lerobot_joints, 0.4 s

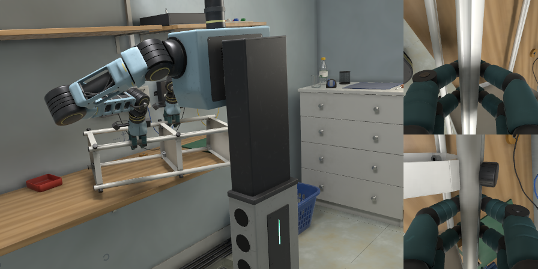R joints 55 32 -64 89 -142 85 -110, 587 -176 987, 38 -13 -91, 86 -32 40, 0, tips 19 -3 130, 19 5 130, -19 3 129, -19 -4 129. L joints 53 55 -83 133 -147 71 61, 418 117 984, 47 -18 -87, 81 -31 50, 0, tips 19 3 129, 19 -5 130, -19 -5 130, -19 4 130. Torso joints 824. Base. Camera -832 850 1346, 74 -63 -23, -66 -75 -8
{"right_j1.pos": 55.2, "right_j2.pos": 32.0, "right_j3.pos": -64.3, "right_j4.pos": 88.7, "right_j5.pos": -141.5, "right_j6.pos": 85.1, "right_j7.pos": -110.3, "right_grip.pos": 0, "right_thumb_x.pos": 18.6, "right_thumb_y.pos": -3.5, "right_thumb_z.pos": 129.8, "right_index_x.pos": 18.6, "right_index_y.pos": 5.3, "right_index_z.pos": 130.0, "right_middle_x.pos": -18.6, "right_middle_y.pos": 3.0, "right_middle_z.pos": 128.8, "right_ring_x.pos": -18.6, "right_ring_y.pos": -3.9, "right_ring_z.pos": 129.2, "left_j1.pos": 53.4, "left_j2.pos": 55.4, "left_j3.pos": -83.0, "left_j4.pos": 132.6, "left_j5.pos": -147.2, "left_j6.pos": 70.7, "left_j7.pos": 60.9, "left_grip.pos": 0, "left_thumb_x.pos": 18.5, "left_thumb_y.pos": 3.1, "left_thumb_z.pos": 129.4, "left_index_x.pos": 18.6, "left_index_y.pos": -5.3, "left_index_z.pos": 130.3, "left_middle_x.pos": -18.6, "left_middle_y.pos": -5.0, "left_middle_z.pos": 130.1, "left_ring_x.pos": -18.6, "left_ring_y.pos": 3.5, "left_ring_z.pos": 129.8, "t1.pos": 824.3, "forward.pos": 0.0, "left.pos": 0.0, "turn_left.pos": 0.0}

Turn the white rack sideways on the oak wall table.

{"right_j1.pos": 49.7, "right_j2.pos": 38.4, "right_j3.pos": -56.4, "right_j4.pos": 97.0, "right_j5.pos": -129.3, "right_j6.pos": 98.0, "right_j7.pos": -93.4, "right_grip.pos": 0, "right_thumb_x.pos": 18.6, "right_thumb_y.pos": 24.6, "right_thumb_z.pos": 109.7, "right_index_x.pos": 18.6, "right_index_y.pos": -34.0, "right_index_z.pos": 93.3, "right_middle_x.pos": -18.6, "right_middle_y.pos": -33.1, "right_middle_z.pos": 95.7, "right_ring_x.pos": -18.6, "right_ring_y.pos": 34.5, "right_ring_z.pos": 93.4, "left_j1.pos": 59.6, "left_j2.pos": 58.5, "left_j3.pos": -82.7, "left_j4.pos": 122.8, "left_j5.pos": -127.5, "left_j6.pos": 56.9, "left_j7.pos": 28.9, "left_grip.pos": 0, "left_thumb_x.pos": 18.5, "left_thumb_y.pos": -23.9, "left_thumb_z.pos": 110.4, "left_index_x.pos": 18.6, "left_index_y.pos": 35.6, "left_index_z.pos": 91.3, "left_middle_x.pos": -18.6, "left_middle_y.pos": 36.1, "left_middle_z.pos": 92.0, "left_ring_x.pos": -18.6, "left_ring_y.pos": -35.7, "left_ring_z.pos": 93.3, "t1.pos": 825.1, "forward.pos": 0.0, "left.pos": -0.1, "turn_left.pos": 0.0}
